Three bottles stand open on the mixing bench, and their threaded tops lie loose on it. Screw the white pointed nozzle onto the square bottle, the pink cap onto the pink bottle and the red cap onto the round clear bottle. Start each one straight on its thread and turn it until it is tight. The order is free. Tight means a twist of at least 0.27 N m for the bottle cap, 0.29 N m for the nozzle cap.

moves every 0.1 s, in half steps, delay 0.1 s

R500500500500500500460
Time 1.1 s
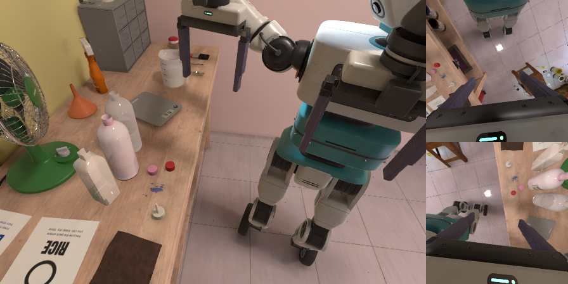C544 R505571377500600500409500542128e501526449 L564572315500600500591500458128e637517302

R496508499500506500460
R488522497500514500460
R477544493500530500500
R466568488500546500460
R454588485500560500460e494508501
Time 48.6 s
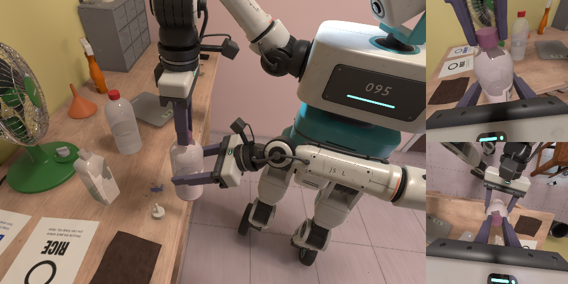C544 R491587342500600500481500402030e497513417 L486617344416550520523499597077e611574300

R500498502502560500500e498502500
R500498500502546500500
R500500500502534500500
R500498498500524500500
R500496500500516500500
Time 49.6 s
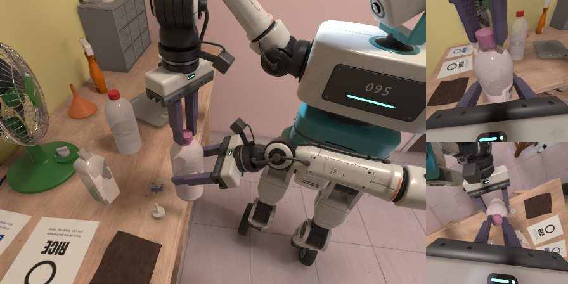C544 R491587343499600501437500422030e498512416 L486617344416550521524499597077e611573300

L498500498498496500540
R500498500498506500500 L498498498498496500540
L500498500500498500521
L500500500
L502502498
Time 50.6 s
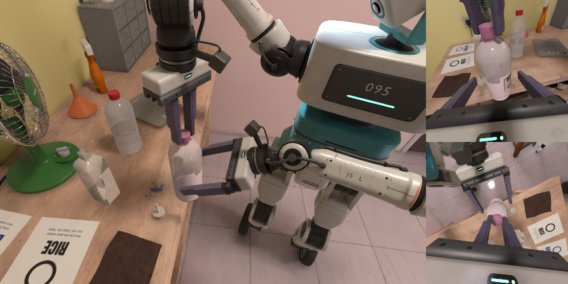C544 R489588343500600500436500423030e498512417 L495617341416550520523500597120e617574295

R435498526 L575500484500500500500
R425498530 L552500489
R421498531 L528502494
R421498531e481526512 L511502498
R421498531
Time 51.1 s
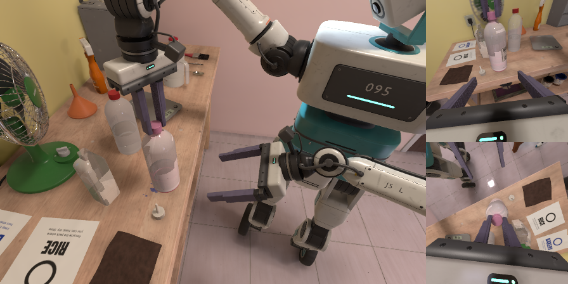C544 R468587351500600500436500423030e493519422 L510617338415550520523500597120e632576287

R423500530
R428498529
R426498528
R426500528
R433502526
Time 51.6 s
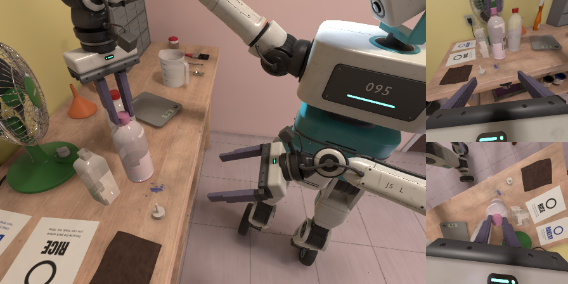C544 R447588359501600500436500423030e489524421 L510617338416550520523500597120e632576287

R444506522
R466514513
R487518505
R496518501
R500514500
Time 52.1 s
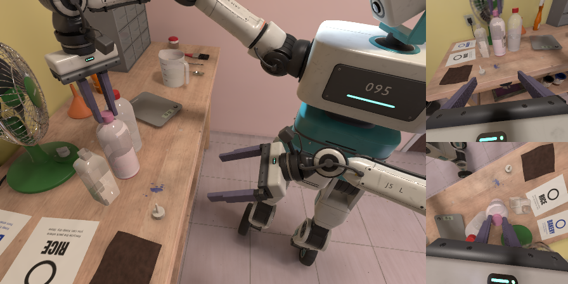C544 R438592363500600500436500423030e487527420 L510617338416550520523500597120e632576287

R502508500
R500502500
hold
hold
R500498500
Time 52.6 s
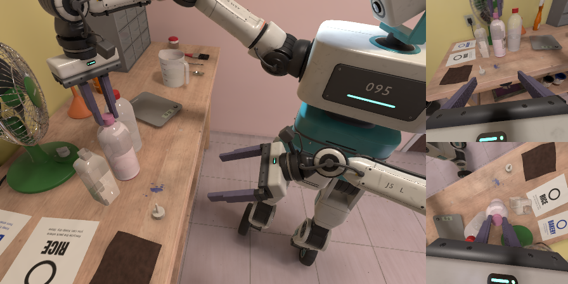C544 R439593363500600500436500423030e487527420 L510617338416550520523500597120e632576287

hold
hold
hold
R500500500500500500520
hold
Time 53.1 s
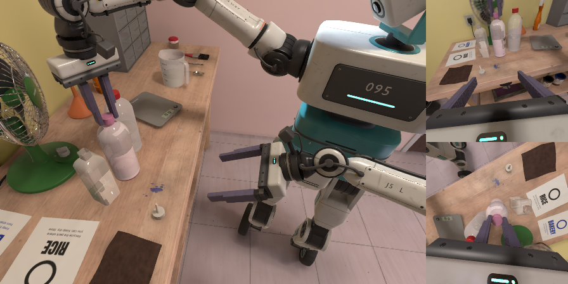C544 R439593363500600500436500423030e487527420 L510617338416550520523500597120e632576287

hold
hold
hold
hold
hold
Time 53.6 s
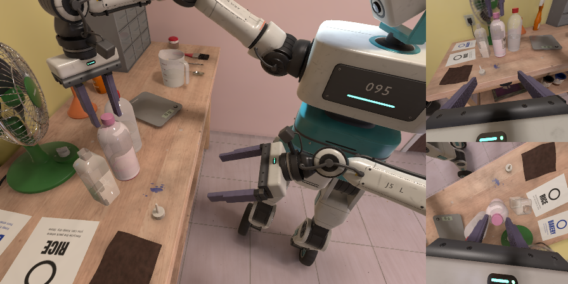C544 R438593363500600500436500423050e487527420 L510617338416550520523500597120e632576287

R500492500500494500500
R500482498500486500500
R506468493500472500500
R513462487500458500503
R525476473500446500500
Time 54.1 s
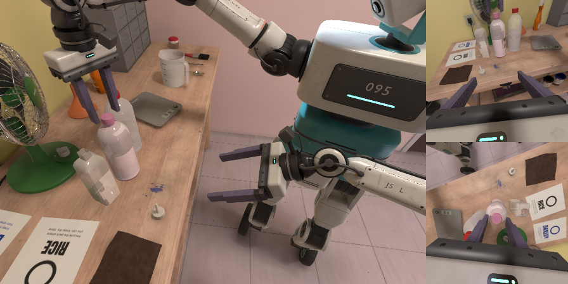C544 R439588362500600500449500414050e488526419 L510617338416550520523500597120e632576287

R536500459500438500500
R547534445500434500500
R558562433500432500500
R564572428500432500500
R561570430498434500500
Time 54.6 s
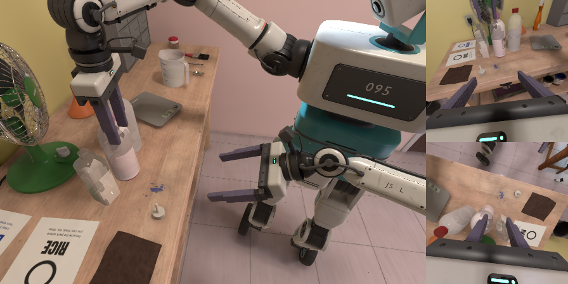C544 R452595348499600501508501400053e487526415 L510617338416550520523500597120e632576287

R561570430498432498500
R564574426498430498500
R558580435498432500500e489522448
R545582449498436500500e489528457
R528582465498442500500e490530465
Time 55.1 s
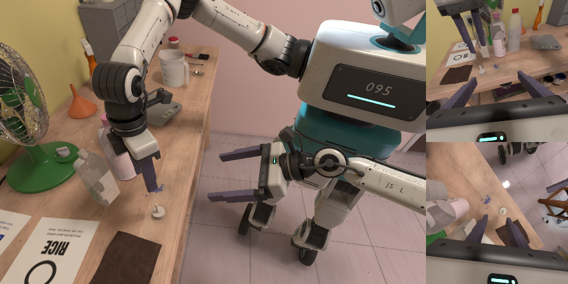C544 R468616329500600501567501426053e485529401 L510617338416550520523500597120e631576287

R517580479498448500500
R509562490498460500500
R503538497498476500500
R500518500498490500500
hold
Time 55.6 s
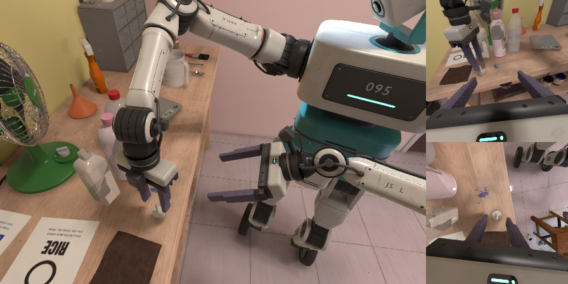C544 R472632325500600500590500455053e483536394 L510617338416550520523500597120e632576287

hold
R500500500500500500500
hold
R498510500
R498522500
R498536500
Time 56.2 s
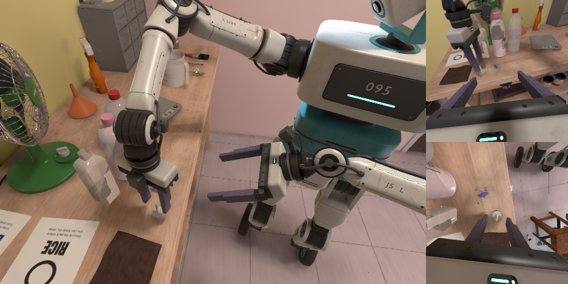C544 R472635325500600500590500456053e483537393 L510617338416550520523500597120e632576287

R498548500
R498546498
R500536498
R500524500
R500514500
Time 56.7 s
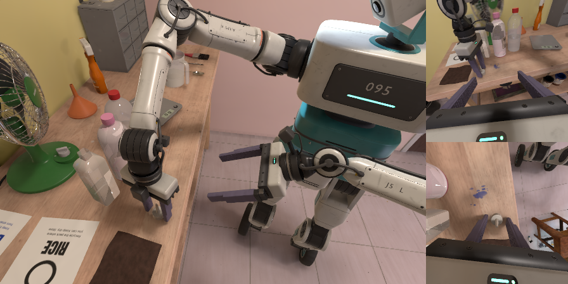C544 R472645325500600500590500456053e482540390 L510617338416550520523500597120e632576287

R500506500
hold
R500500500500500500474
hold
hold
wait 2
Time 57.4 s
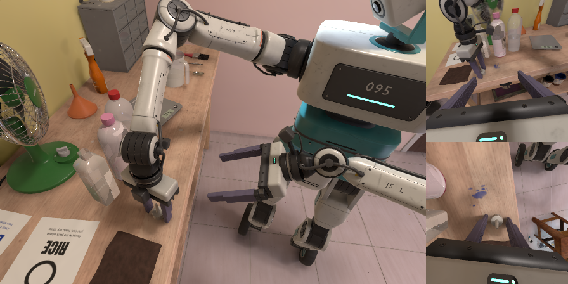C544 R472646325500600500590500456042e482541389 L510617338416550520523500597120e632576287

hold
hold
R500500500500500500493
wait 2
R500486500500488500500 L495500487500494500468
R500468500500474500500 L492500473500486500500
R500446500500456500504 L487498466500482500500
R498426502500438500500e499486531 L486500462500480500500
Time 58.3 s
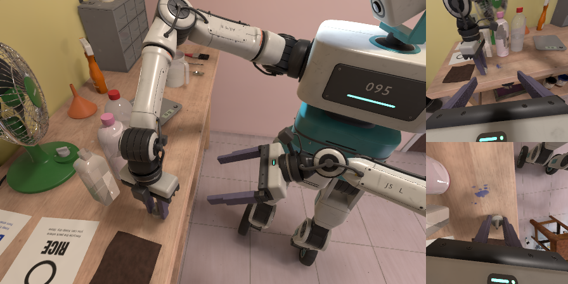C544 R472643325500600500594500465032e482540390 L509617335415550516518500598107e632577287

R489408504500420500500e498488534 L489500467500484500500
R478396507500406500500 L493500478500488500500
R463396510502404500500 L496500489
R452402514502404500500
R441406517502402500500
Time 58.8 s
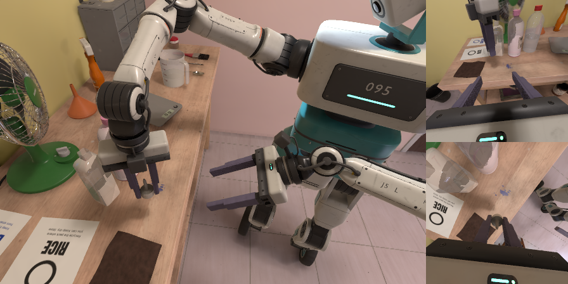C544 R467618326500600499592501540032e482536399 L507617328414550505505500600088e630580288

R432410521502398500500
R425424522502400500500
R419442520502404502500e501506480
R413464523500410502500
R410482527502416500500
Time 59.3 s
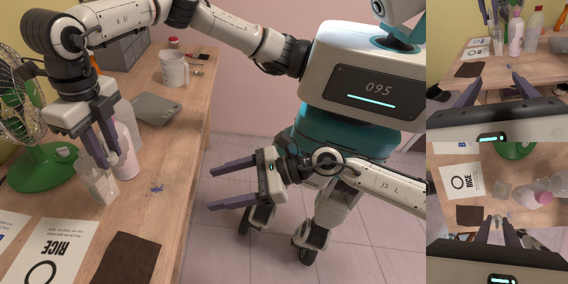C544 R445594333500600500514500599032e483535396 L507617328414550505505500600088e631580288

R421490523502432502500
R437496516499452504500
R457498511500472502500
R476500507502488502500
R489500502502496502500
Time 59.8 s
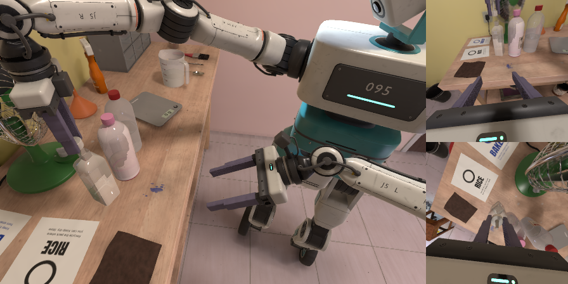C544 R428592338501600500468501595032e484539385 L506617328414550505505500600088e631580288

hold
hold
hold
R504504501500504500500
R510508502500508500500
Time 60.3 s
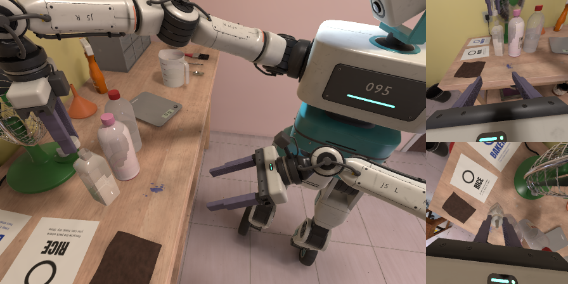C544 R427592338500600500467500594032e484539385 L506617328414550505505500600088e631580288

R513512505500512500500
R517516506500514500500
R514514503498512500500
R508512502498506498500
R502512500
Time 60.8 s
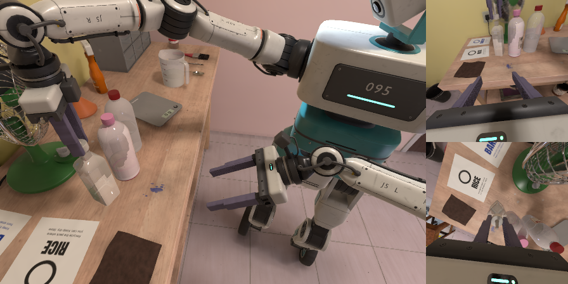C544 R431595339500600500477500597032e482538393 L506617328414550505505500600088e631580288

R500512500
R500514500
R502516500
R500514500
R498508500
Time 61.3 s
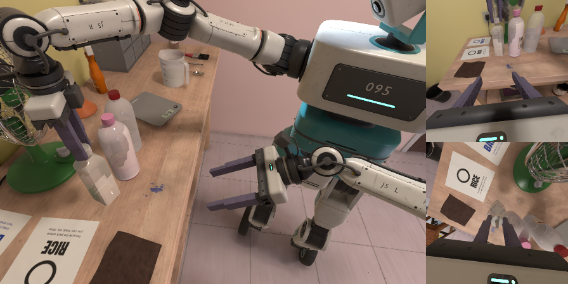C544 R431599339500600500477500597032e482539394 L506617328414550505505500600088e631580288

R500504500
hold
L498500500
hold
R500504500500504500500
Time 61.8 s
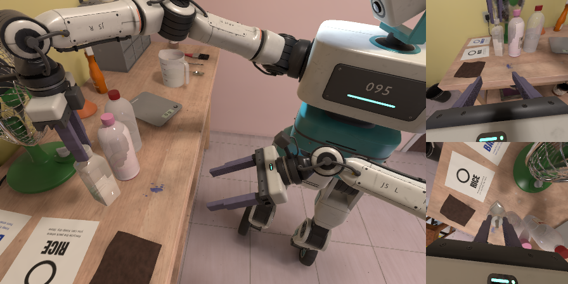C544 R431600339500600500477500597032e482540394 L506617328414550505505500600088e630580288

R500508500500528500500
R498514500500558500500
R498514500500584500500
R498514500500602500500e496506501
R498514500500612498500
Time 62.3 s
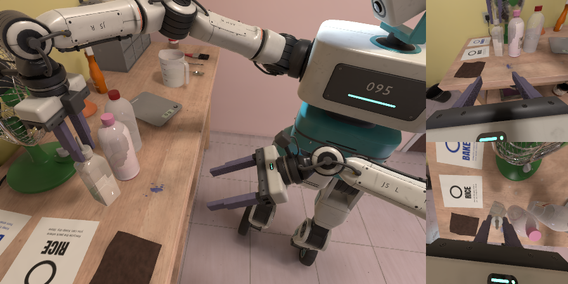C544 R431600339499600500526500596032e482539394 L507617328413550505505500600088e630580288

R496514501498614500500
R496514499500612500500
R496514501500612498500
R496514501500612500500
R498514502500612500500
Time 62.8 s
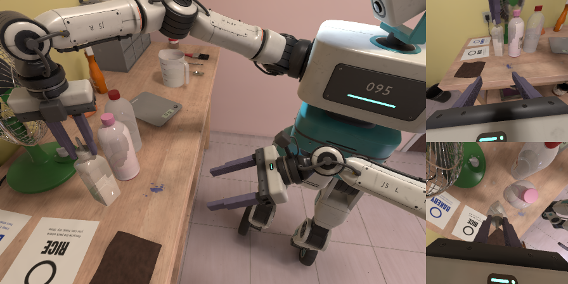C544 R431600339500600500599500514032e483537393 L507617328413550505505500600088e630580288

R496514501500614500500e499502504
R496514501500614500500
R496514501500612500500
R498516502500612500500
R498516502500612500500
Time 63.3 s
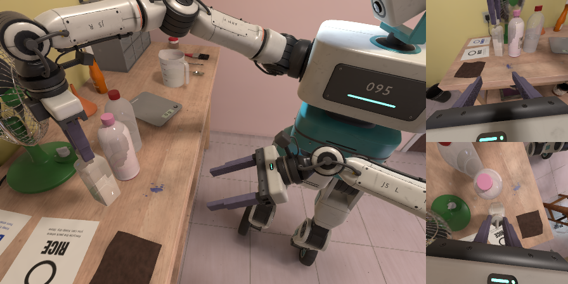C544 R431600339500600500568500427032e483536392 L507617328413550505505500600088e630580288

R498516502500612500500
R498516502500614500500
R498516502500614500500e500498502
R498516502500612500500e498500502
R498516502500612500500e500498500
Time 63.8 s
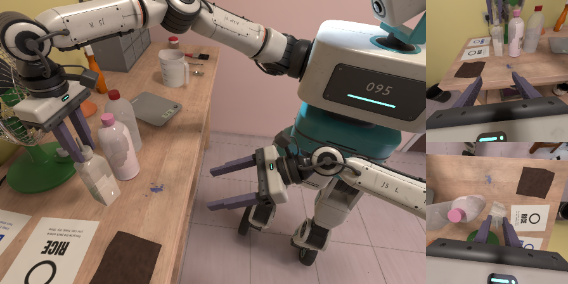C544 R431600339500600500459500409032e484534392 L507617328413550505505500600088e630580288

R498516502500612500500e502494500
R498514502500612500500e502492498
R498510502500614500500e500494498
R498508502500610500500
R498504502500594500500
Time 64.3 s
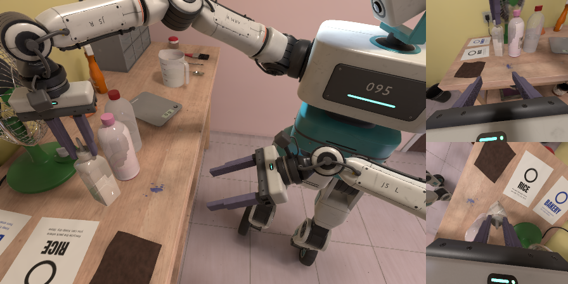C544 R431601339500600500402500481032e485532391 L506617328413550505505500600088e630580288

R498504502500572500512
R498504500500540500500
R500502500500514500500 L500500500
hold
R500500500500496500500
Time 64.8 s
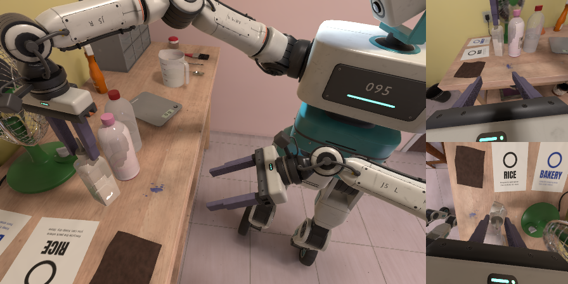C544 R431601339500600500403500525044e486531390 L506617328414550505505500600088e630580288

R500498500500468500500
R498498500500438500500
R498500500500414500500
R500500500500400500500
R500500500500396500500
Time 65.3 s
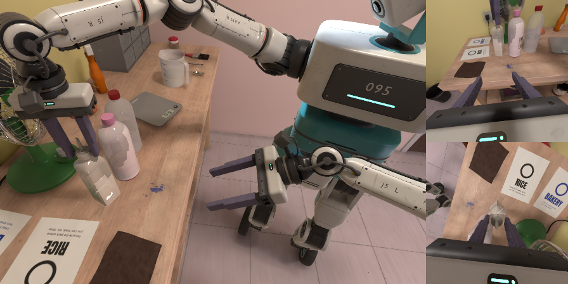C544 R431601339500600500404500473044e486532390 L506617328414550505505500600088e630580288

R500500500500394500500
R500500500500394502500
R500500500500394500500e496510509
R500500500500394500500
R500502500500394500500
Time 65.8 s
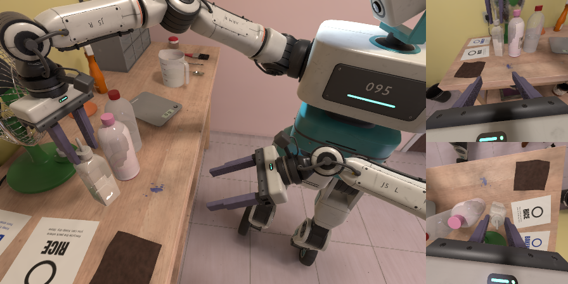C544 R431601339500600500471500404044e484534392 L506617328414550505505500600088e630580288

R500500500500394500500
R500500500500394500500
R500500500500394500500
R500500500500394500500
R500500500500392500500e494512507
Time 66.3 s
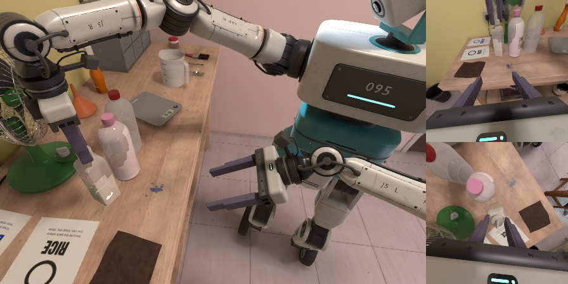C544 R431601339500600500566500425044e484536392 L506617328414550505505500600088e630580288

R500500500500392500500
R500502500500394500500
R500500500500398500500
R500500500498416500500
R500500500498440500484
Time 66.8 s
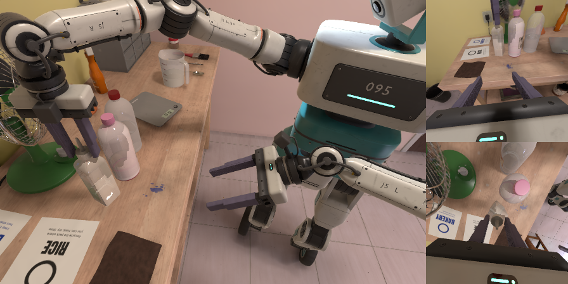C544 R431601339500600500598500520044e482538394 L506617328414550505505500600088e630580288

R500500500500468500500
hold
hold
hold
hold
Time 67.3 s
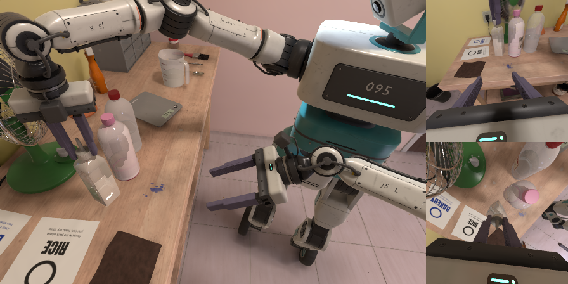C544 R431601339500600500594500534032e482538394 L506617328414550505505500600088e630580288

hold
R500500500500500500494
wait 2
R500494500
R500488500
R500480500
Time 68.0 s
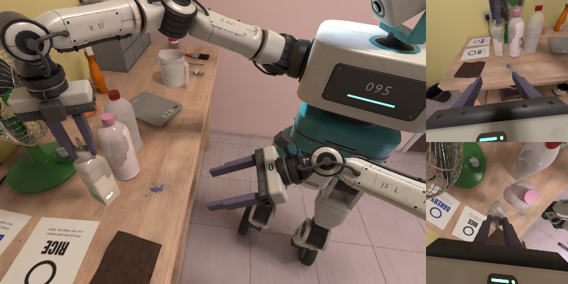C544 R431600339500600500594500534032e482538393 L506617328414550505505500600088e630580288

R504476499
R519476496500496500500
R538482494500492500500
R560488491500490500500e498490536
R575494486500486498500
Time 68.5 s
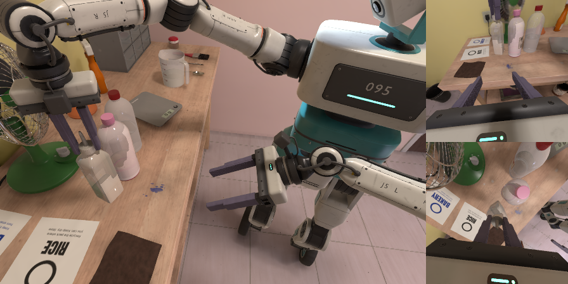C544 R439595337499600500592501539032e483534398 L506617328414550505505500600088e630580288

R582498484500484498500
R584500484500484498500
R588500485500484498500
R590500484500484498500 L498500500
R588498483498484498500 L487502501
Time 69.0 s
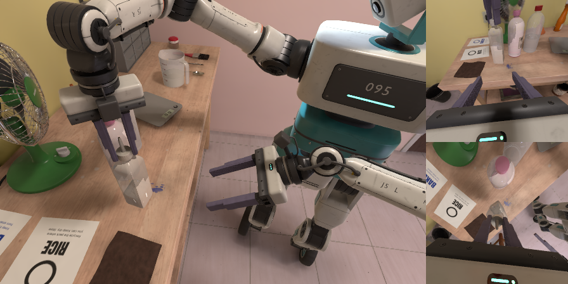C544 R462595333500600500585500553032e484531405 L506617328414550505505500600088e630580288

R586498485498484498500 L473504502
R583500486500484498500e502496500 L444508504
R581498486500486500500 L421512504
R566500489500488498500 L417514506
R549498491500490498500 L427512504
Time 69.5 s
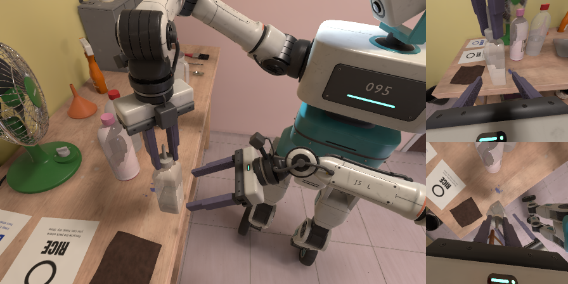C544 R484594329500600500577500564032e485528405 L490620329414550505505500600088e617579296

R528500494 L450506503
R511500496 L473504502
L490502500
R502498500500498500500
hold
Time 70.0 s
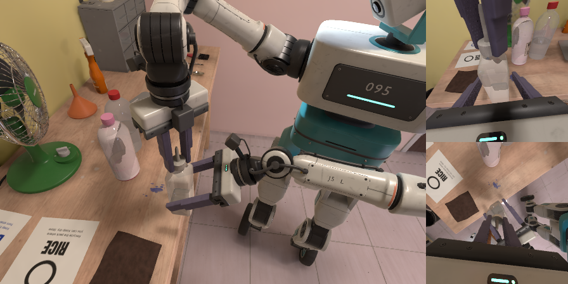C544 R488595329500600500575500566032e486527404 L483621329414550505505500600088e611578301

L500498500500500500475
hold
hold
hold
hold
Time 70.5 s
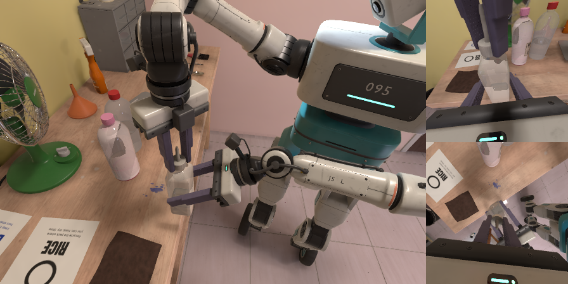C544 R488594329500600500575500566032e486527404 L483620329414550505505500600063e611578301

hold
L500500500500500500489
hold
hold
hold
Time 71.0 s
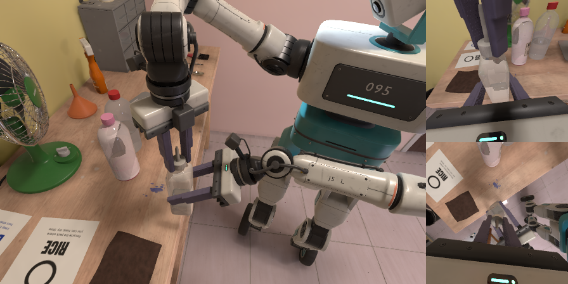C544 R488594329500600500575500566032e486527404 L483620329414550505505500600056e611578301

L500500500500500500493
L500500500500500500504
hold
hold
hold
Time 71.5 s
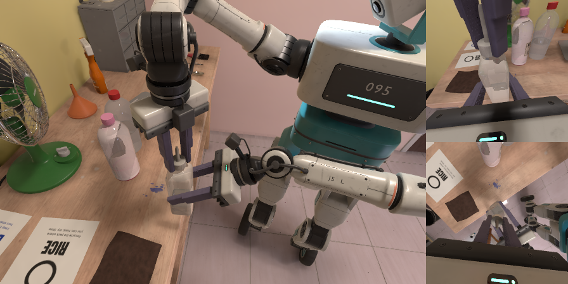C544 R488594329500600500575500566032e486527404 L483620329414550505505500600055e611578301

hold
hold
R500500500500528500500
R500500500500558500500
R500500502500582500500 L500500500
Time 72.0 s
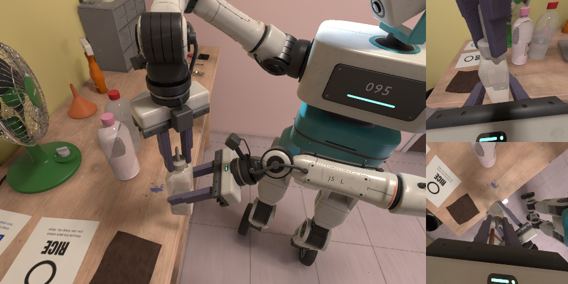C544 R488595329500600500587500549032e487526404 L483621329414550505505500600055e611578301

R500500502500598500500e508486502
R500500500500606500500
R500500500500608500500
R500498500500608500500
R500498500502608500500e513482497
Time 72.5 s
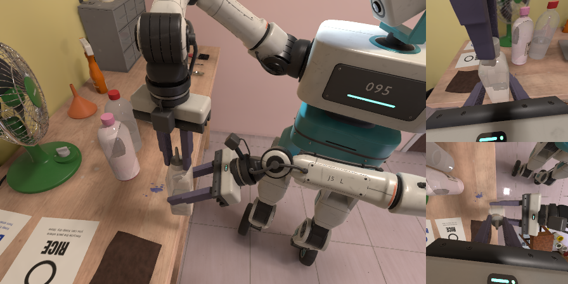C544 R488595329500600500593500463032e489522404 L483621329414550505505500600055e611578301

R500500500502608500500
R500500500500606500500
R500500500500606502500e513486499
R500498502500606500500e506494499
R500500500500594500500e498502500
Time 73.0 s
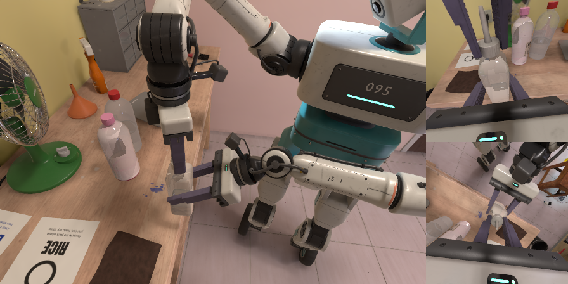C544 R488595329500600500507500400032e493517403 L483621329414550505505500600055e611578301

R498500500502580500500e496502499
R500500500500562500500
R500498500500546500500
R500498502500532500500e504498499
R498498500500526500500
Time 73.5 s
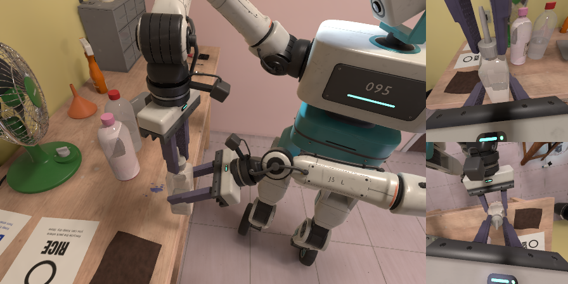C544 R488595329500600500458500409032e493516403 L483620330414550507508500600055e611577300

Re498504502
R500500500500512500500
hold
R500500500500508500500
R500498500
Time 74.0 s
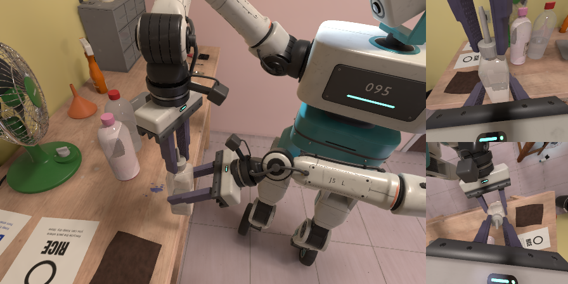C544 R488595329500600500450500413032e493517403 L483621329414550507508500600055e611577300

L498500498500494500538
R500498498500508500500
hold
R500500500
R500500502500498500500
